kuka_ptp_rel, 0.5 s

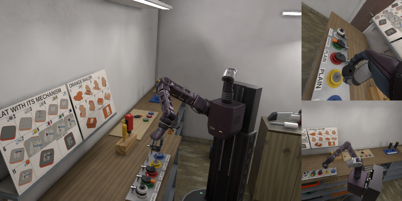R joints -53 145 46 115 68 -48 84, 522 -112 133, 0 0 -100, 100 8 0, 34, tips 12 14 105, 20 59 106, 5 63 105, -9 36 46, -18 35 42. Torso joints 556. Base. Camera 1325 770 817, -61 -73 -32, -77 63 4

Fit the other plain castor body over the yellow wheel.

PTP_REL {A1 -4.18, A2 0.20, A3 -0.94, A4 -0.20, A5 -6.23, A6 0.88, A7 4.10}
GRIP(19.1)
